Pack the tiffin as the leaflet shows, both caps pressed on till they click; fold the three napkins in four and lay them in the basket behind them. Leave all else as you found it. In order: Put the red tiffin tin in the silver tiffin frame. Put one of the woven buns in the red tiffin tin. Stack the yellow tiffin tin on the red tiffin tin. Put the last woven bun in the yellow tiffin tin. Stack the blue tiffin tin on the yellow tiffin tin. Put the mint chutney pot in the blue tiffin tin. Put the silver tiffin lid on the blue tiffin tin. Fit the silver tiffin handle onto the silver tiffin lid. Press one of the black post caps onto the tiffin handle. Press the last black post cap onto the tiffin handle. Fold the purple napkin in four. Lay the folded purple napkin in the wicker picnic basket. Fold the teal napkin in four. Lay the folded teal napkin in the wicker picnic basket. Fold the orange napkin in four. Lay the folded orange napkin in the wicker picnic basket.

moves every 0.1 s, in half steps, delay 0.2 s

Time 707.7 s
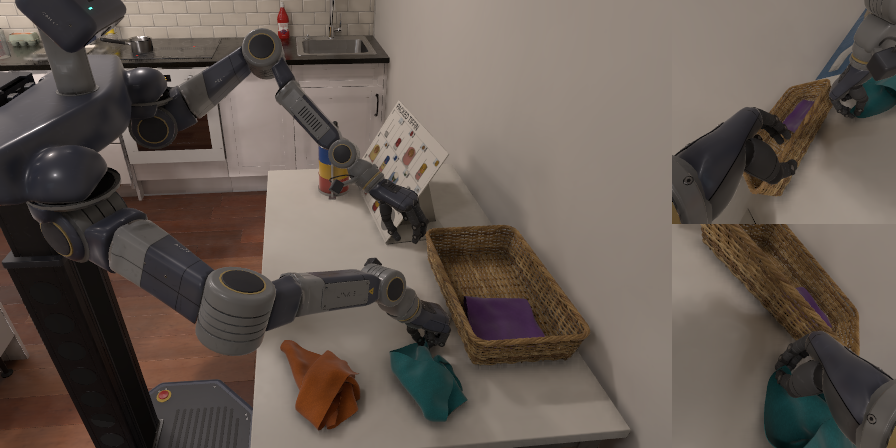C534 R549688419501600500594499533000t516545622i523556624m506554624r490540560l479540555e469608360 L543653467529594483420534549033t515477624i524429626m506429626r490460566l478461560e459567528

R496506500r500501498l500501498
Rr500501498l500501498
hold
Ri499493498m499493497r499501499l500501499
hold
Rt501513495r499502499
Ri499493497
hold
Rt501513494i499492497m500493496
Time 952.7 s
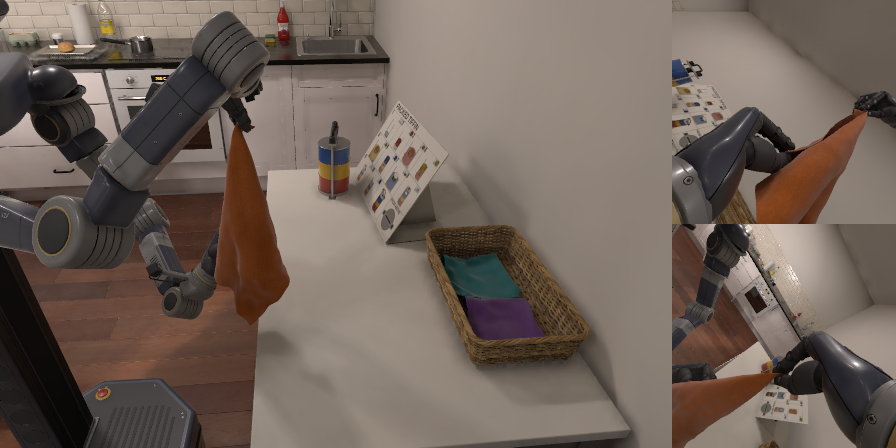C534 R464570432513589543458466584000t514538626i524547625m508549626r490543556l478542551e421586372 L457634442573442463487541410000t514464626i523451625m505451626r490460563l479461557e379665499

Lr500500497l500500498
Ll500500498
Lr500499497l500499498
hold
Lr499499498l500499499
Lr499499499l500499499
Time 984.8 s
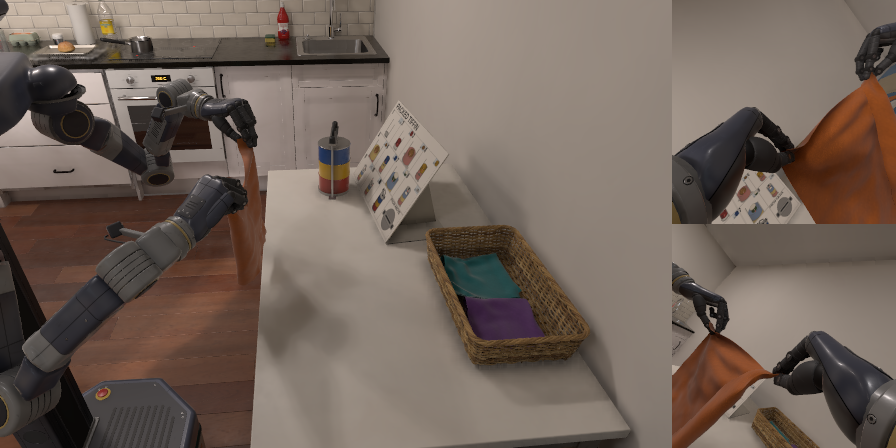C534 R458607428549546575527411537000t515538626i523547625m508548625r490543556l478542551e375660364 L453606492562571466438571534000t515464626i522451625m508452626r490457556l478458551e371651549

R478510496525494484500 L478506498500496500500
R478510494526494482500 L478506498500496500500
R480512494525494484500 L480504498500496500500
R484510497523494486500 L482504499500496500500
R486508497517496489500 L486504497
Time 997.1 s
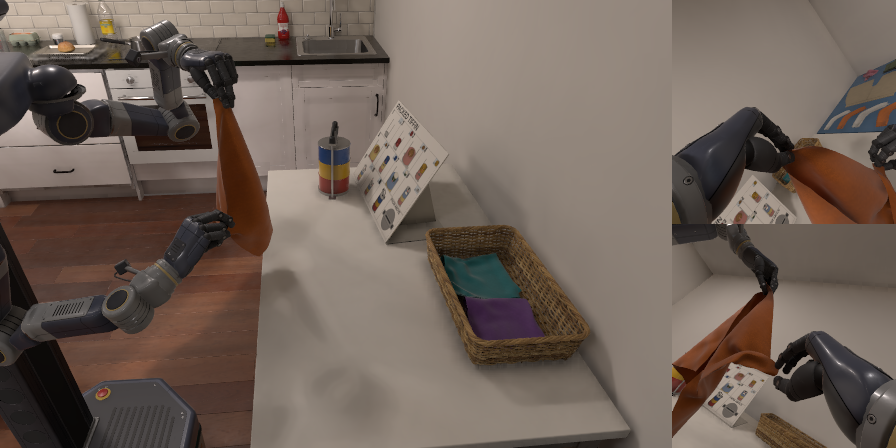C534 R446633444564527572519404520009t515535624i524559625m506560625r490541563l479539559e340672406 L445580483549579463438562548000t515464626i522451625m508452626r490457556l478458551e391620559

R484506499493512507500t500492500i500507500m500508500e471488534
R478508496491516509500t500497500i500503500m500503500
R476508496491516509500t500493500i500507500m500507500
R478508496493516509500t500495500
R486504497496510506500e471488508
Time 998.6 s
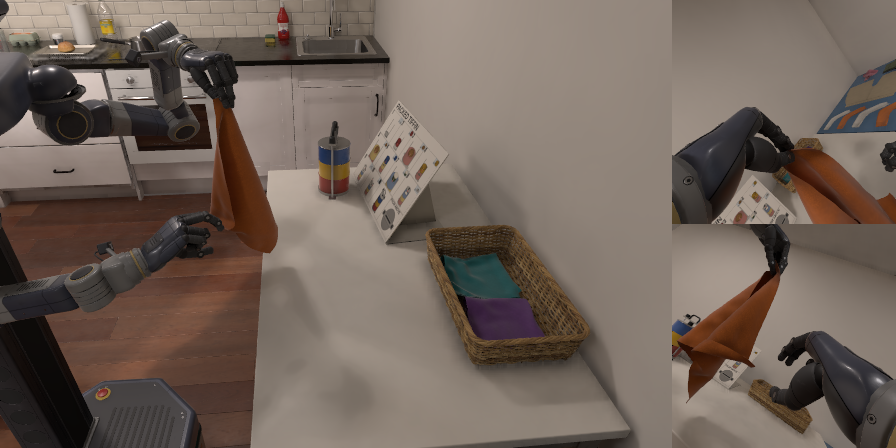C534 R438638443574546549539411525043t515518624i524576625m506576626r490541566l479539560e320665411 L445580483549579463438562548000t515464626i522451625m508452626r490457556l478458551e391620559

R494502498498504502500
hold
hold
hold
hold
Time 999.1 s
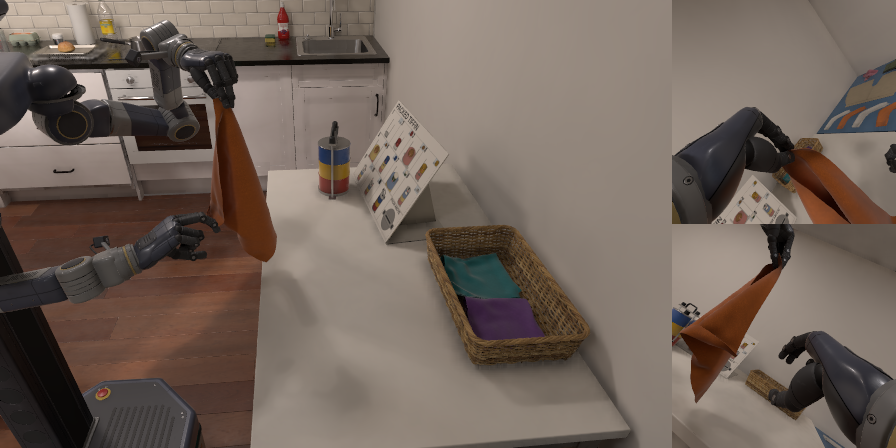C534 R436639442575550543543413524051t515514624i524580625m506580625r490541566l479539560e315662413 L445580483549579463438562548000t515464626i522451625m508452626r490457556l478458551e391620559

R498498498
hold
hold
hold
hold
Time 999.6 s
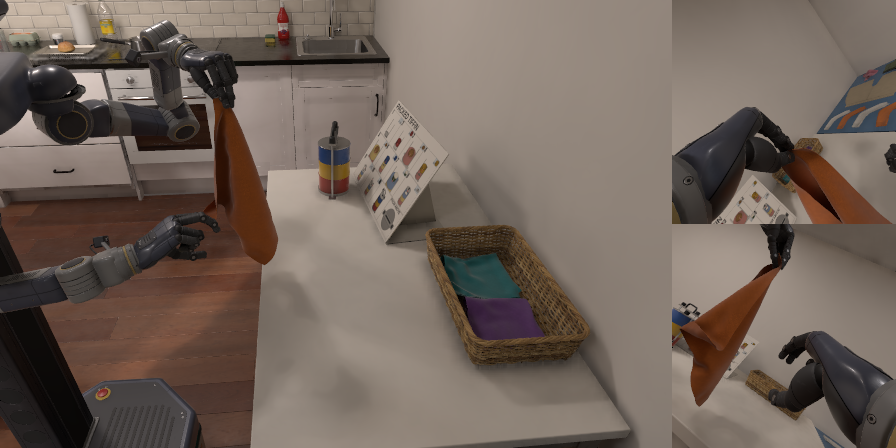C534 R436639442575550543543413525051t515514624i524580625m506580625r490541566l479539560e315662413 L445580483549579463438562548000t515464626i522451625m508452626r490457556l478458551e391620559

hold
hold
hold
hold
hold
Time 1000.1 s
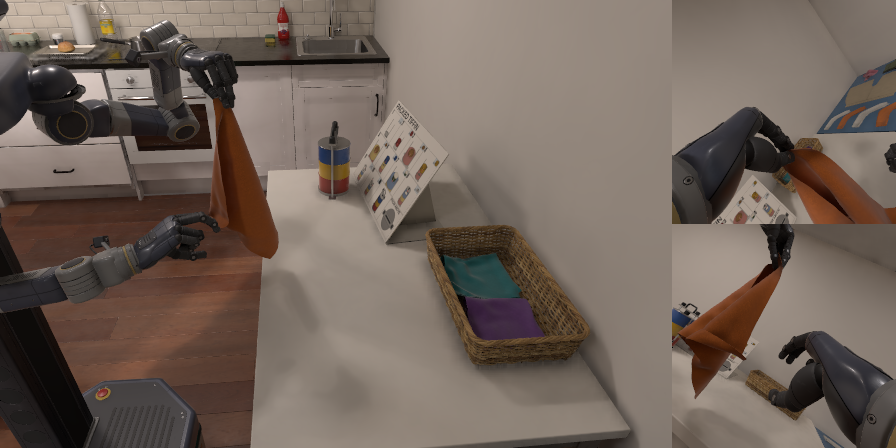C534 R436639442575550543543413525051t515514624i524580625m506580625r490541566l479539560e315662413 L445580483549579463438562548000t515464626i522451625m508452626r490457556l478458551e391620559

hold
hold
hold
hold
hold
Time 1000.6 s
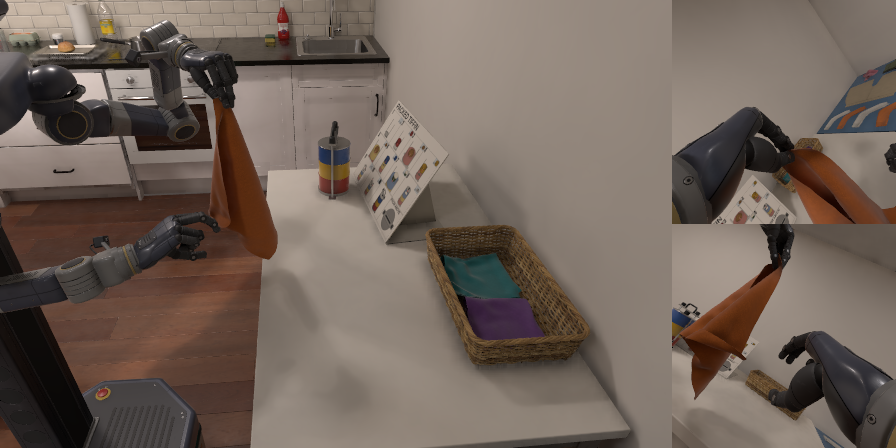C534 R436639442575550543543413525051t515514624i524580625m506580625r490541566l479539560e315662413 L445580483549579463438562548000t515464626i522451625m508452626r490457556l478458551e391620559

hold
hold
hold
hold
hold
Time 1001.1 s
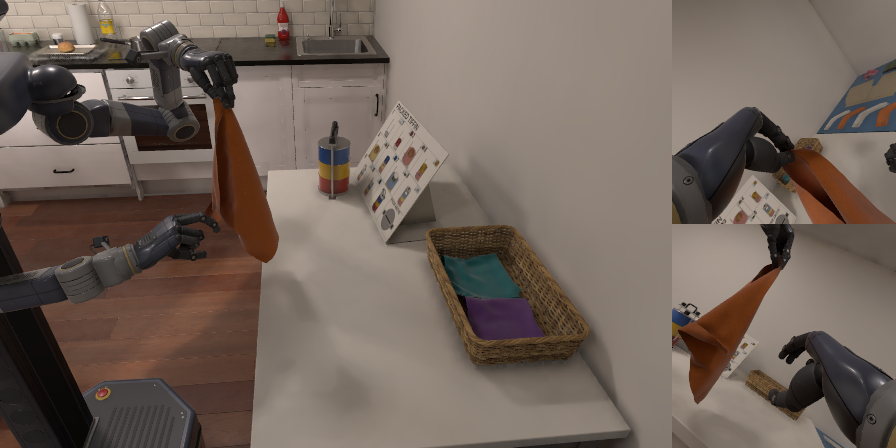C534 R436639442575550543543413525051t515514624i524580625m506580625r490541566l479539560e315662413 L445580483549579463438562548000t515464626i522451625m508452626r490457556l478458551e391620559

hold
hold
hold
hold
hold
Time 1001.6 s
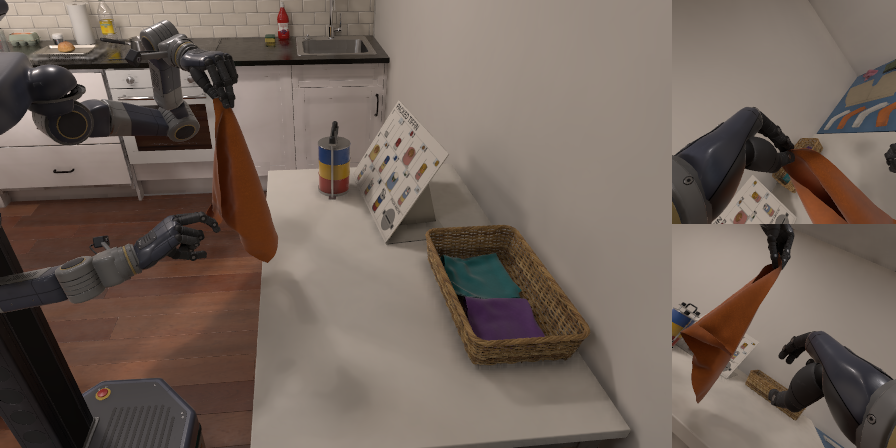C534 R436639442575550543543413525051t515514624i524580625m506580625r490541566l479539560e315662413 L445580483549579463438562548000t515464626i522451625m508452626r490457556l478458551e391620559

hold
hold
hold
hold
hold
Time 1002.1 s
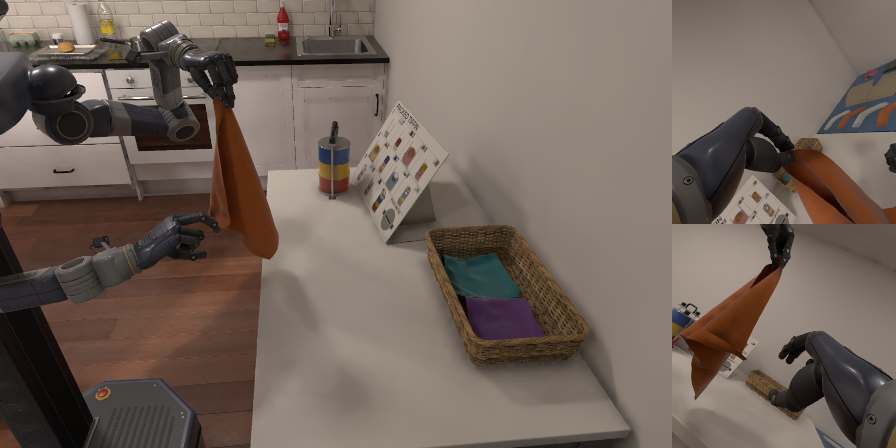C534 R436639442575550543543413525051t515514624i524580625m506580625r490541566l479539560e315662413 L445580483549579463438562548000t515464626i522451625m508452626r490457556l478458551e391620559

hold
hold
hold
hold
hold
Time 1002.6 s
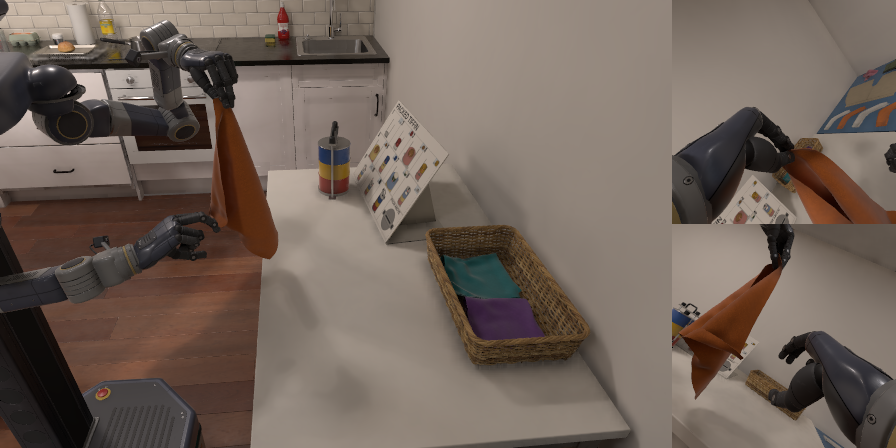C534 R436639442575550543543413525051t515514624i524580625m506580625r490541566l479539560e315662413 L445580483549579463438562548000t515464626i522451625m508452626r490457556l478458551e391620559

hold
hold
hold
hold
hold
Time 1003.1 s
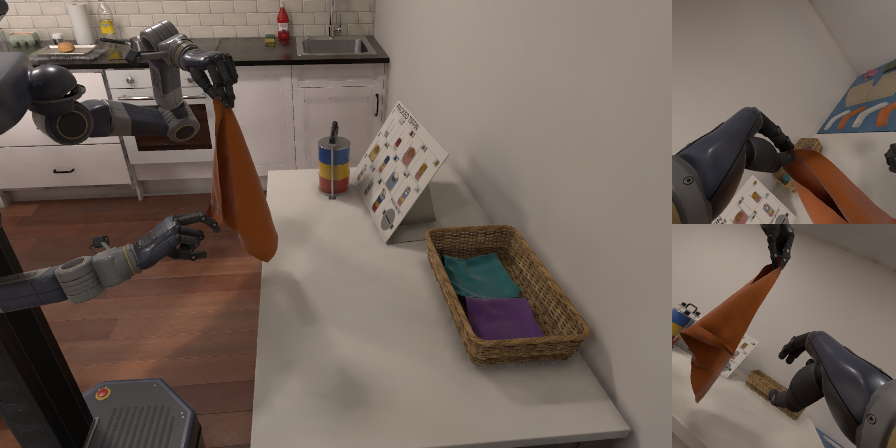C534 R436639442575550543543413525051t515514624i524580625m506580625r490541566l479539560e315662413 L445580483549579463438562548000t515464626i522451625m508452626r490457556l478458551e391620559

hold
hold
hold
hold
hold
hold
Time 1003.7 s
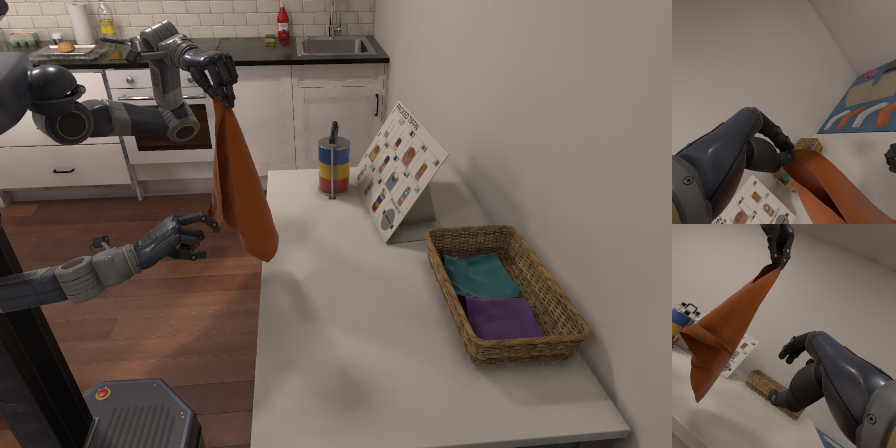C534 R436639442575550543543413525051t515514624i524580625m506580625r490541566l479539560e315662413 L445580483549579463438562548000t515464626i522451625m508452626r490457556l478458551e391620559

hold
hold
hold
hold
hold
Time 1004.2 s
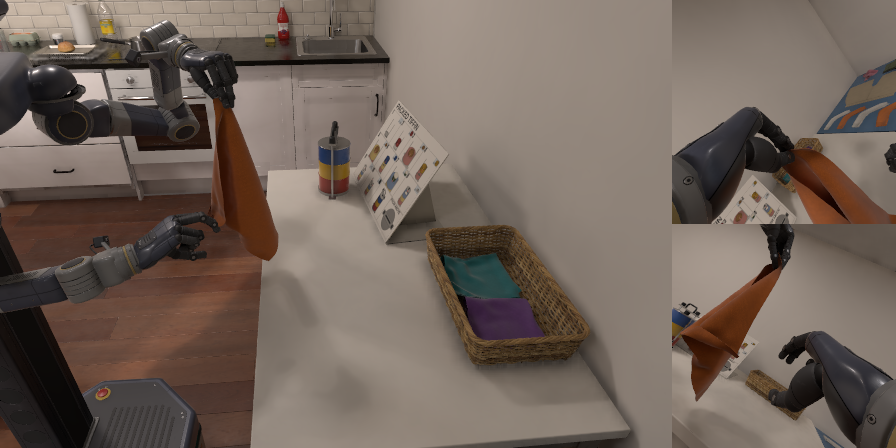C534 R436639442575550543543413525051t515514624i524580625m506580625r490541566l479539560e315662413 L445580483549579463438562548000t515464626i522451625m508452626r490457556l478458551e391620559

hold
hold
hold
hold
hold
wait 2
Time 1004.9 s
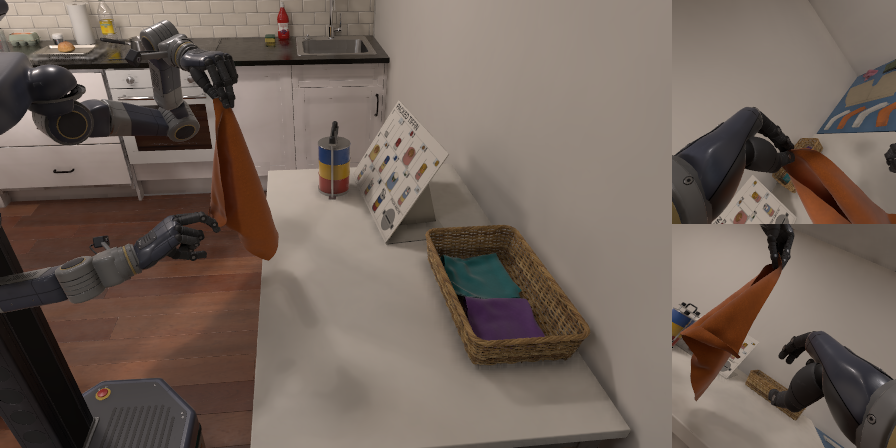C534 R436639442575550543543413525051t515514624i524580625m506580625r490541566l479539560e315662413 L445580483549579463438562548000t515464626i522451625m508452626r490457556l478458551e391620559

hold
hold
hold
hold
hold
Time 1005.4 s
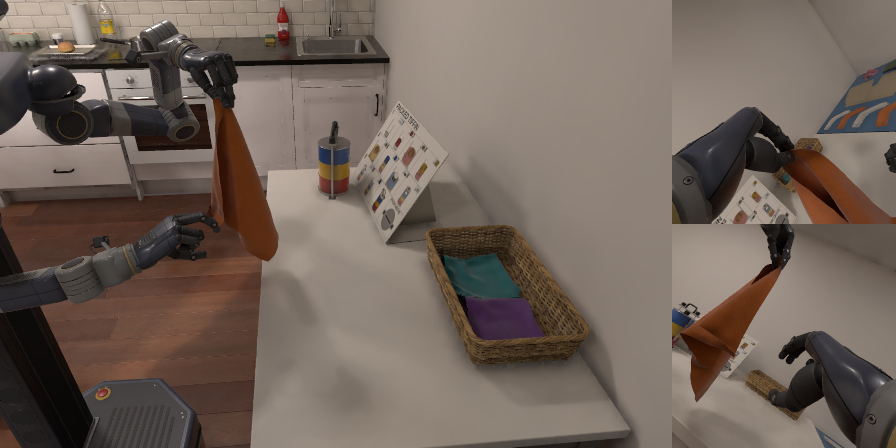C534 R436639442575550543543413525051t515514624i524580625m506580625r490541566l479539560e315662413 L445580483549579463438562548000t515464626i522451625m508452626r490457556l478458551e391620559

hold
hold
hold
hold
hold
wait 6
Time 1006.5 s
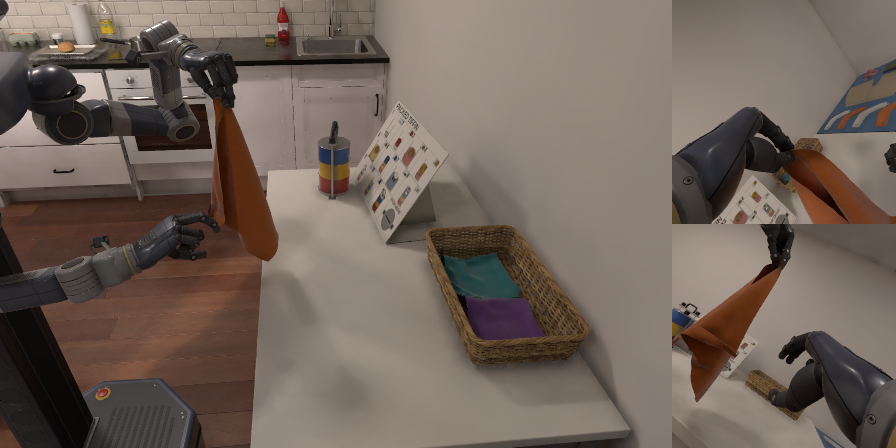C534 R436639442575550543543413525051t515514624i524580625m506580625r490541566l479539560e315662413 L445580483549579463438562548000t515464626i522451625m508452626r490457556l478458551e391620559

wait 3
R498500498502500502500
R498500500505500506500
R498500500511498511500
R498500498517498517500m500499500
R500502498518500522500e510504503
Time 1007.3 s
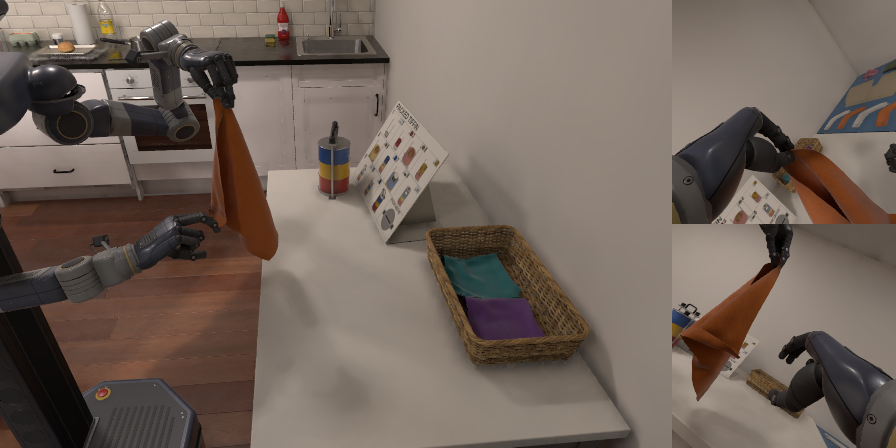C534 R436639442574551544545414523051t515514624i524580625m506580625r490541566l479539560e315662413 L445580483549579463438562548000t515464626i522451625m508452626r490457556l478458551e391620559

R500502500520500524500t500501500i500499500
R498500500522498524500e516508501
R498500498524498524500
R500502498524498526500e518510498
R500502500522498526500
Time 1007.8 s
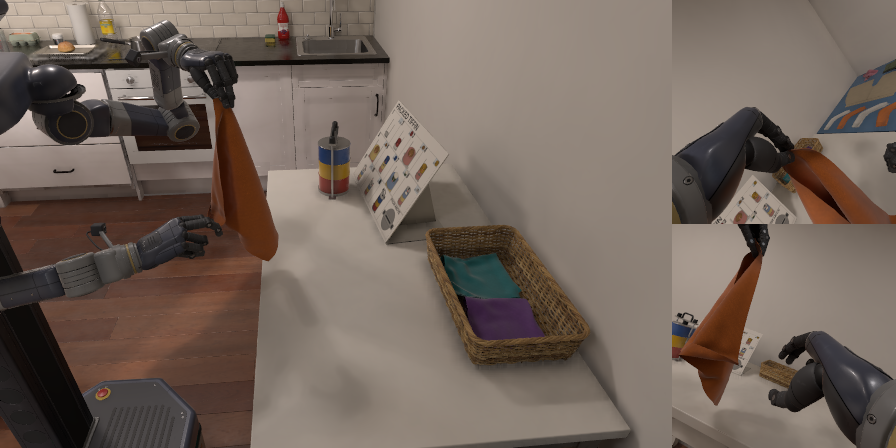C534 R436640443563555555561422509050t515515624i524579625m506579625r490541566l479539560e318663414 L445580483549579463438562548000t515464626i522451625m508452626r490457556l478458551e391620559

R500502500522498524500e519510494
R500502500522498524500
R500504500522498526500
R500504498522498526500t500501500i500499500m500499500
R498502500522498524500
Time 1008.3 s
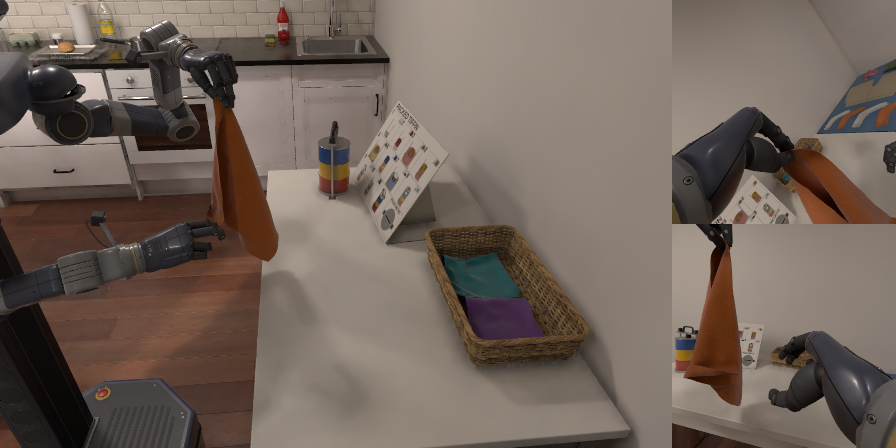C534 R436641444550555567577436496049t515515624i524579625m506579625r490541566l479539560e323666414 L445580483549579463438562548000t515464626i522451625m508452626r490457556l478458551e391620559

R500502500522498524500
R500504500524498526500
R500504500524498526500t500501500i500499500m500499500
R500504502522498524500
R500506504522498524500
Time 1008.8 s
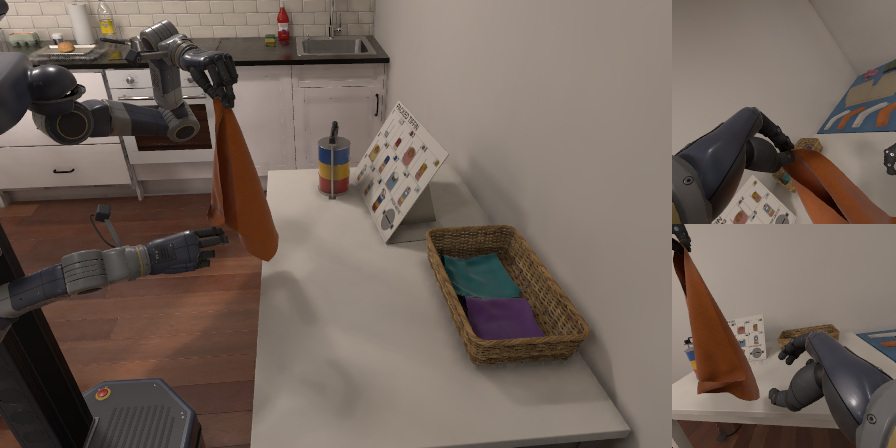C534 R436642445534549580591461485048t515516624i524578625m506578625r490541566l479539560e328668413 L445580483549579463438562548000t515464626i522451625m508452626r490457556l478458551e391620559

R500508504522498526500
R502508504522498526500
R502508504522498524500
R500510506522498524500
R500508506522498524500
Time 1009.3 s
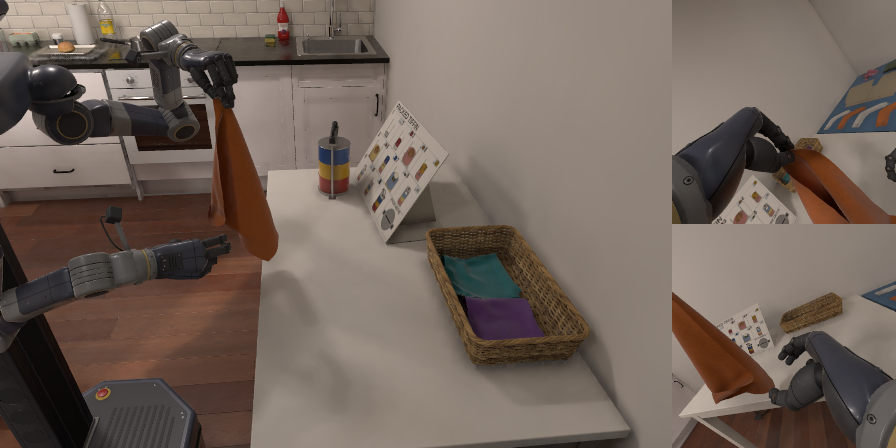C534 R436643446522538590597487481046t515516624i524577625m506577625r490541566l479539560e333670411 L445580483549579463438562548000t515464626i522451625m508452626r490457556l478458551e391620559

R501508506522498524500
R502510504522498524500
R500510504522498526500
R500508506522498526500
R499508508522498524500m500499500
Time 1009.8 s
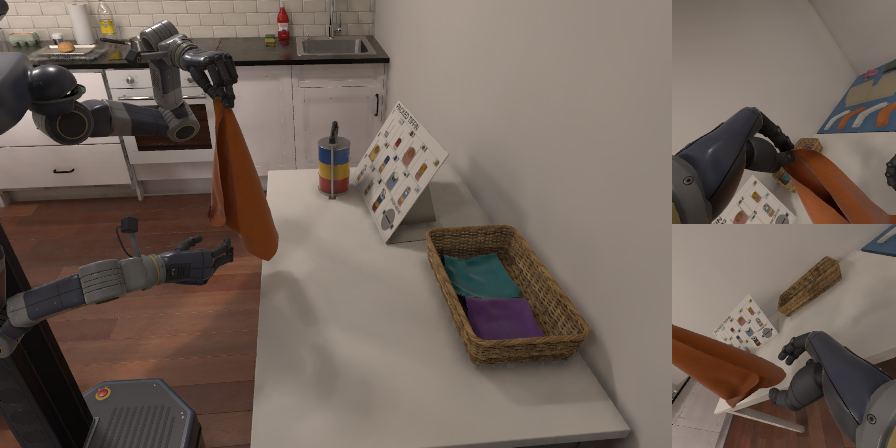C534 R436645449513522597598514483046t515516624i524577625m506577625r490541566l479539560e335671410 L445580483549579463438562548000t515464626i522451625m508452626r490457556l478458551e391620559

R500508506522498524500i500499500
R500506506522498526500
R501506508522498526500
R501504510522498524500m500499500
R499502512522498524500t500501500
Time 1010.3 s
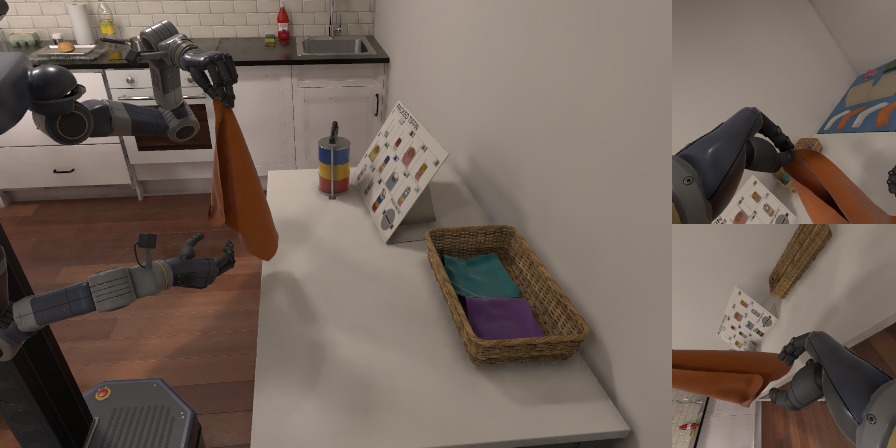C534 R437647451509503600591540491045t515516624i524577625m506577625r490541566l479539560e338671408 L445580483549579463438562548000t515464626i522451625m508452626r490457556l478458551e391620559

R499502514520498524500t500501500
R499500512518498522500t500505500i500497500m500498500r500500499l500500499
R499498510516500519500t500501500i500499500m501500500r500499500l501500500
R498498506513500513500m500501500
R498500504507500507500m500501500r500500501
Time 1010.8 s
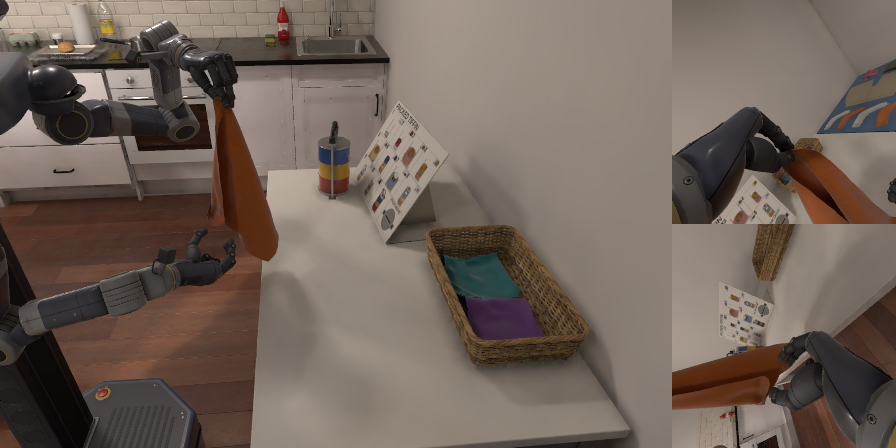C534 R437647454508485599580560503043t515518624i524576625m506575625r490541566l479539560e339672407 L445580483549579463438562548000t515464626i522451625m508452626r490457556l478458551e391620559

R498500500504500504500
hold
hold
hold
hold
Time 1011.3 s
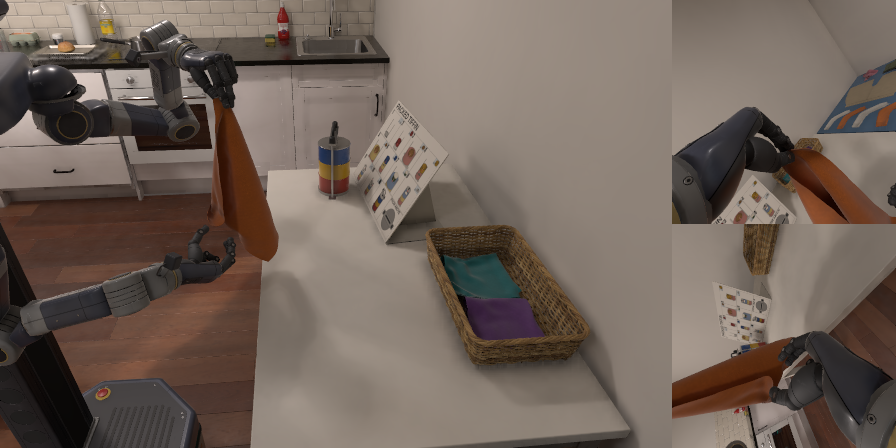C534 R437647456509479597575566507043t515518624i524575625m506576625r490540566l479539560e339672407 L445580483549579463438562548000t515464626i522451625m508452626r490457556l478458551e391620559

R500498500
R502496502498498500500
R504494504494496500500t500505500i500497500m500497500r500500499l500500499
R505492506492496499500t500503500m500496500r499500500l499500500
R509490509492496499500t500504500m500498500
R509490513490494499500t501510498i499495499m500495498r500500498l500501498
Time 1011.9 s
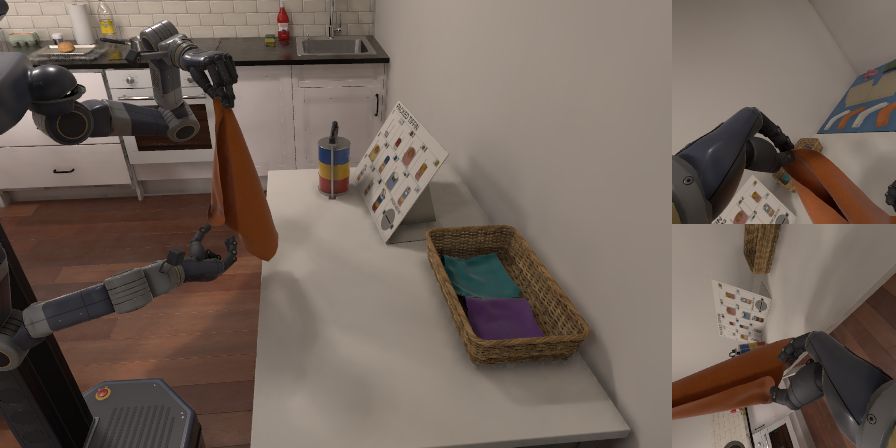C534 R438646456508482598575566506039t515520624i524574625m506574625r490540566l479539559e342672404 L445580483549579463438562548000t515464626i522451625m508452626r490457556l478458551e391620559

R505492514490496499500t500502500i500498500m500498500r501500500l501500500
R501494516492496499500t500506499i500496499m500496499r500500499l501500499
R499494518494496500500t499496501i500501500m500501501r500500501l500500501
R499496518494498500500
R498498520496498500500r500500501l500500501
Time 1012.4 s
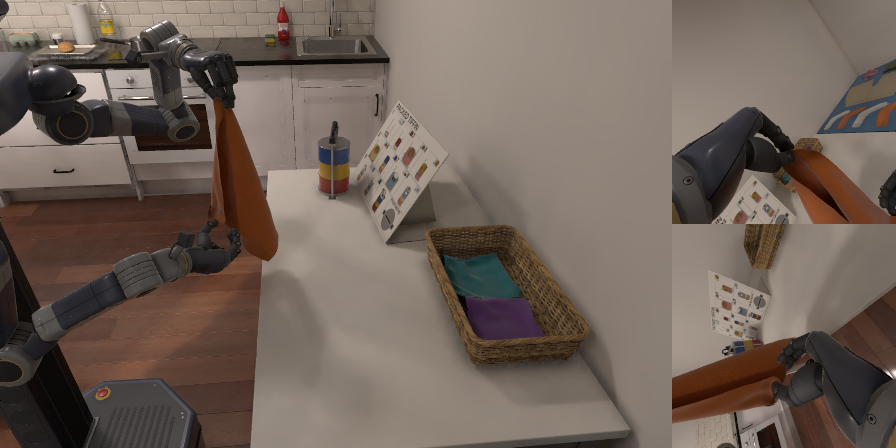C534 R440645461503490599575566504027t515527624i524569625m506569625r490540565l479539559e350673396 L445580483549579463438562548000t515464626i522451625m508452626r490457556l478458551e391620559

R497498518498498500500t500498500m500501500
R497498518e513498485
R497498518
R497500514
R495500514
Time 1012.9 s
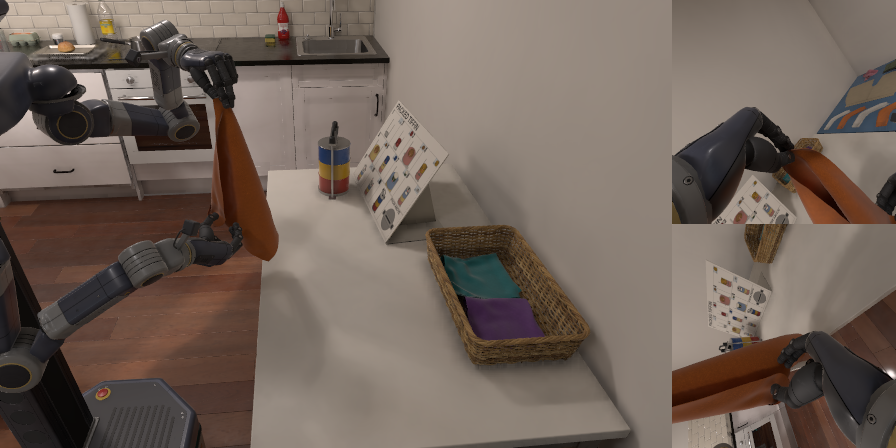C534 R440644466502493600575566504033t515523624i523571625m506571625r490540566l479539560e355673393 L445580483549579463438562548000t515464626i522451625m508452626r490457556l478458551e391619559

R497500510
R498500506
hold
hold
R498498498
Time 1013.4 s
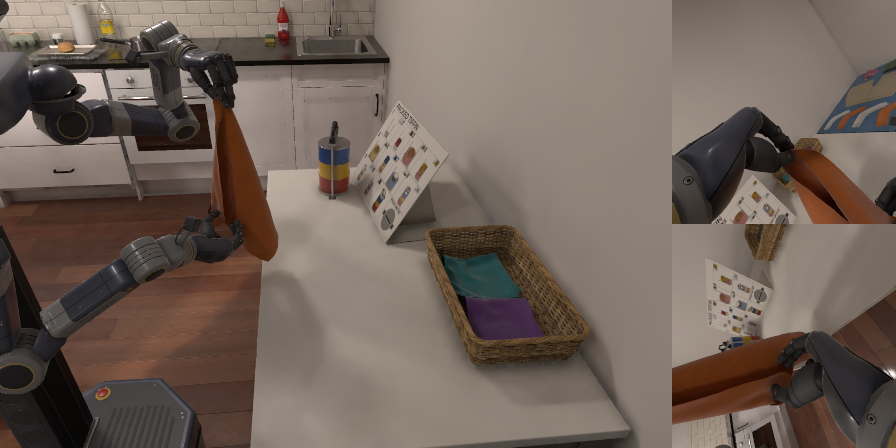C534 R440645469502493600575566503034t515522624i523571625m506571625r490540566l479539560e356673392 L445580483549579463438562548000t515464626i522451625m508452626r490457556l478458551e391619559

hold
Ri500501500
Ri500500501
R498500500t500502500i500498500m500498500
R496500500t501505500i500499500l500500499
R496502500500500502500t500502500i500497500m500497500l501500500
R496502500t500503500i500498500l501500500
R496504502t500508498i500494499m500496499r500500497l500500498
Rt500501500i500499500m500499500r500501500l499500500
R496502500t501506499i500497499m500496499r500500499l500500499
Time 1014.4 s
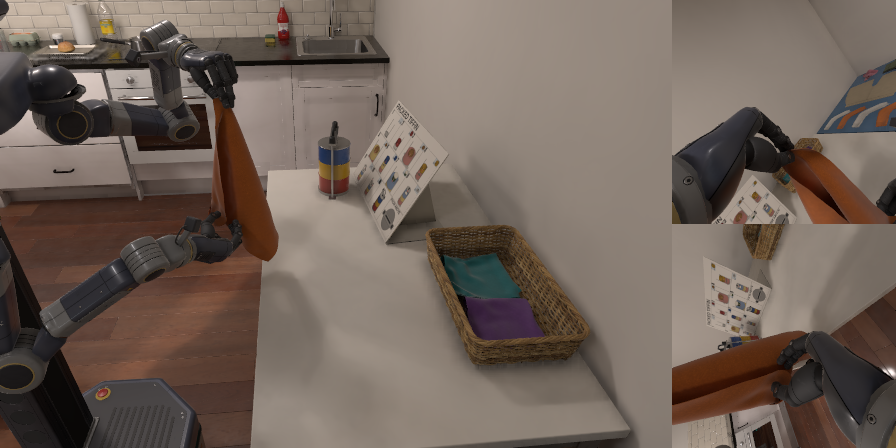C534 R439645469502493600574567503027t515526624i523568625m506568625r490540566l479539559e356673392 L445580483549579463438562548000t515464626i522451625m508452626r490457556l478458551e391620559

Rt500498502i500500501m500499501r500500502l500500501
R496500500t500502500i500498500m500498500r500500501
Rt500499501i500499501m500498501
Rt500504500i500495500m500495500
R498500498
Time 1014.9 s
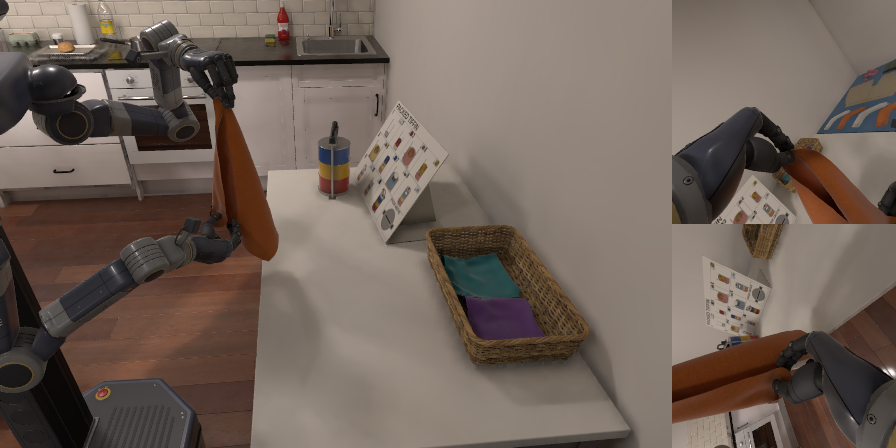C534 R439646470502493600574567503019t515530624i523565625m506565625r490540566l478539559e355673393 L445580483549579463438562548000t515464626i522451625m508452626r490457556l478458551e391619559

Rt500504500i500494500m500495500
Rt500504500i500495500m500495500
Rt500504500i500495500m500495500
Rt500504500i500494500m500495500
Rt499504500i500494500m500495500
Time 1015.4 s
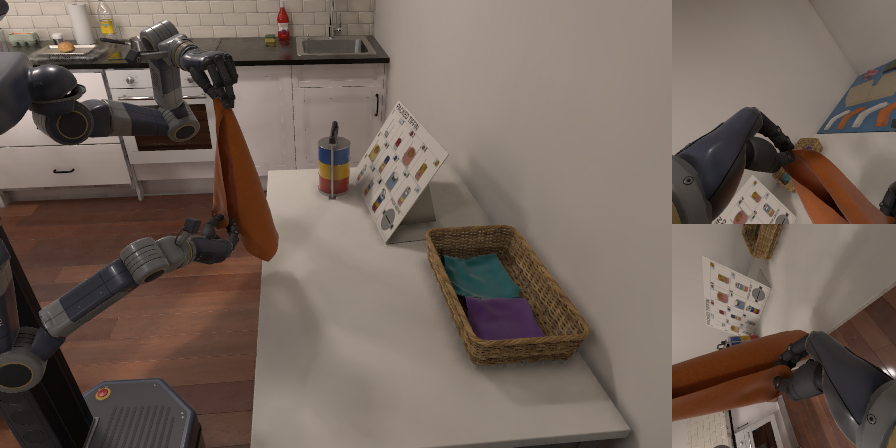C534 R439646470502493600574567503007t515535624i523558626m506557625r490540566l478539559e355673393 L445580483549579463438562548000t515464626i522451625m508452626r490457556l478458551e391620559

Rt499504500i500494500m500495500
Rt500505500i500494499m500495500
Rt500506500i500495499m500494500
Rt500508499
Rt500508498i499496499m500496498
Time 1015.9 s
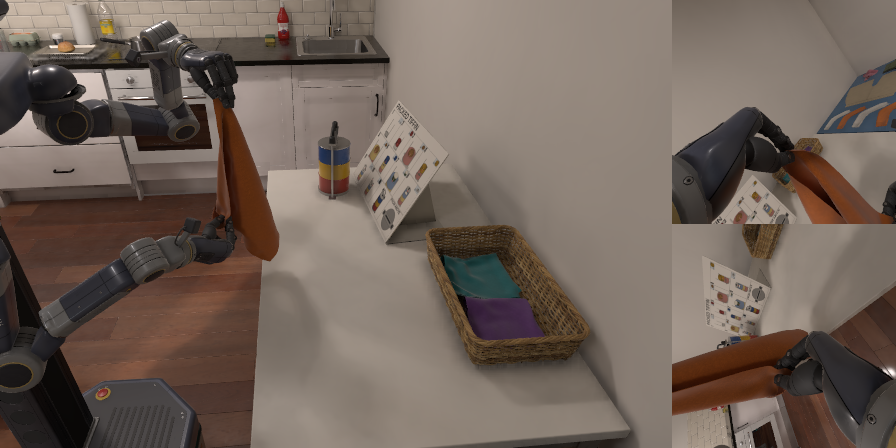C534 R439646470502493600574567503000t515539625i524550626m506552626r490540566l478539559e355673393 L445580483549579463438562548000t515464626i522451625m508452626r490457556l478458551e391620559

Rt501517494i498493497m499491495r500500498l501500498
Rt502524490i496489495m498488492r500500497
Rt502526489i496489495m498487492l501501497
Rr500500497
Rt503525490r500500497l501500498
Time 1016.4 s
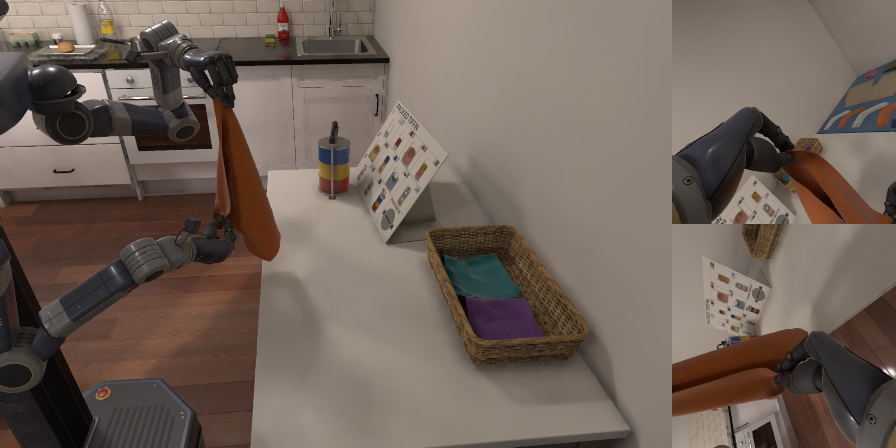C534 R439646470502493600574567503000t514539626i524547624m505551627r490540564l479539558e355673393 L445580483549579463438562548000t515464626i522451625m508452626r490457556l478458551e391620559

Rm503488494r500500497l500500498
Rr500500497l500500498
Rm503491495l500500498
Rr500501497l500501498
Rl500501498
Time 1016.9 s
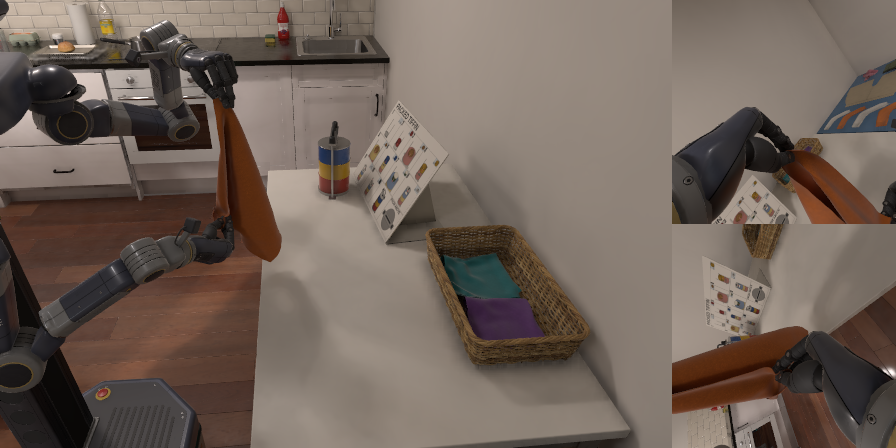C534 R439646470502493600574567503000t515543624i525549625m503546625r490540560l479540554e355673393 L445580483549579463438562548000t515464626i522451625m508452626r490457556l478458551e391620559

hold
Rr499501499l500501499
Rr499501499l500501499
hold
Rr500501499
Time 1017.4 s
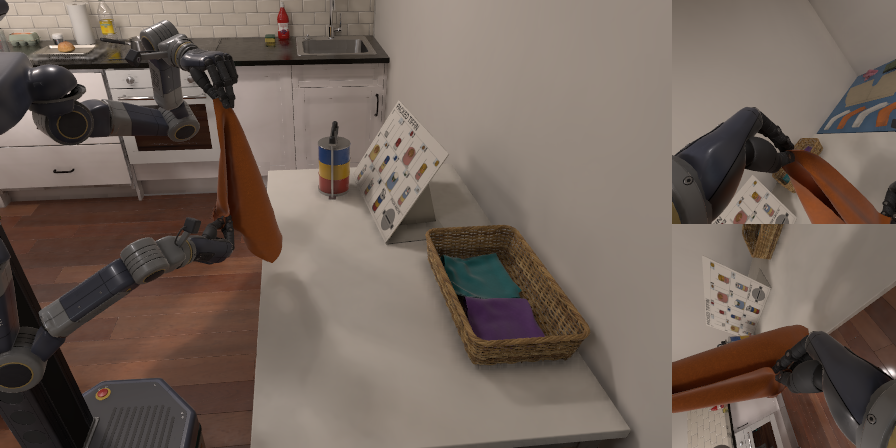C534 R439646470502493600574567503000t515543624i525549625m503546625r490542557l478541552e355673393 L445580483549579463438562548000t515464626i522451625m508452626r490457556l478458551e391620559

hold
Rr500501499
hold
hold
hold
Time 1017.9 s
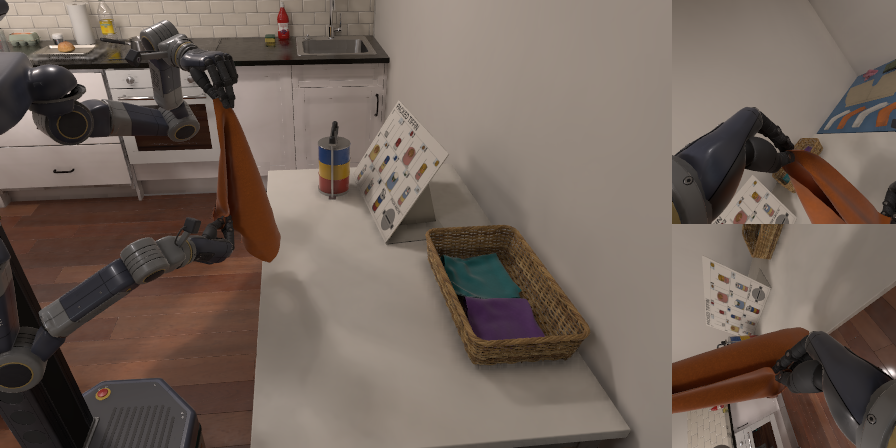C534 R439646470502493600574567503000t515543624i525549625m503546625r490543556l478542551e355673393 L445580483549579463438562548000t515464626i522451625m508452626r490457556l478458551e391620559

R499496494498500498500
R499494490494500496500
R502490480493500491500 L496496500500498500500
R502486472491498489500 L496494500
R503480462487498485500 L496494500500498498500
R506474454484498479500 L498494500498498498500
R506472454482496478500 L496494502498496500500
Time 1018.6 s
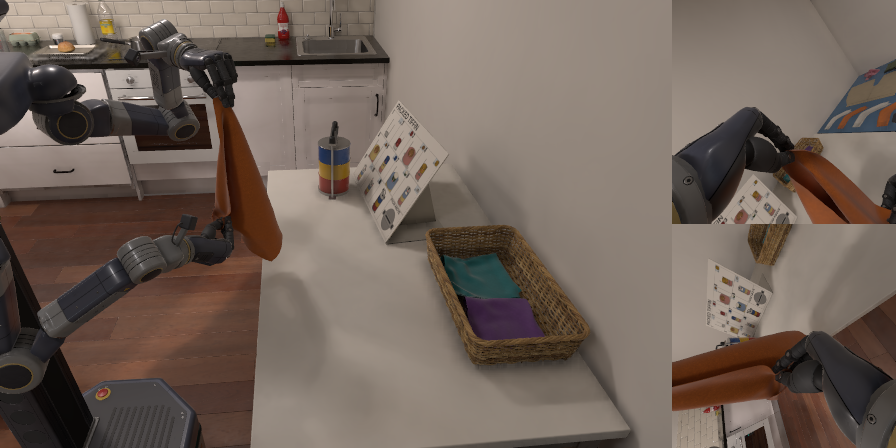C534 R439644466501498600578563500000t515544624i525549625m503546625r490543556l478542551e356673392 L445580484550579463437562547000t515464626i522451625m508452626r490457556l478458551e391619559

R506472456482496478500 L496494502500496500500
R505472458482496478500 L496496502500496498500
R503472460482496478500 L496498504
R503472464482496478500 L496498504498498498500
R505470466482496476500 L496498504498496498500
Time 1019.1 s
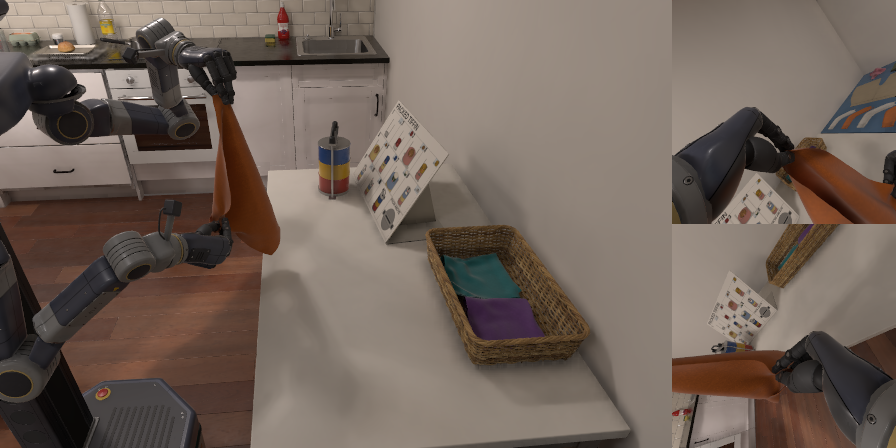C534 R441638454499515599589546494000t515544624i525549625m503546624r490543556l478542551e362671386 L445579484552578464437563545000t515464626i522451625m508452626r490457556l478458551e391618559

R505470468480496476500 L496500504
R505470468480496476500e529482462 L496502504500496498500
R504468470482496476500e527482462 L496502504500496498500
R502468472482496476500 L496502504
R502470474480496476500i495489495 L496502506500496500500
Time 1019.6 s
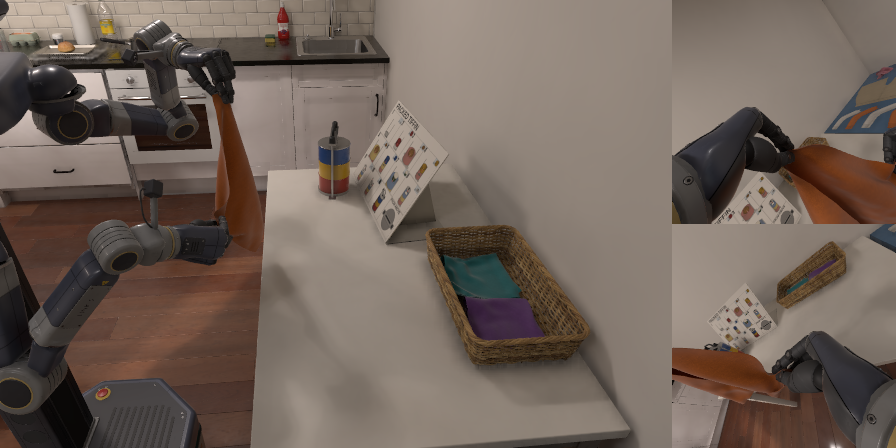C534 R443632446501532595596526491000t515545624i525549625m503546624r490543556l478542551e370668378 L445579486554577465436564543000t515464626i522451625m508452626r490457556l478458551e389620560

R504470474480496476500 L496502506498496498500
R504472478482496476500 L496504506498496498500
R502474480482496476500 L496506506
R501474482480496476500 L496506506500496498500
R503474482480496476500 L496508504500496498500
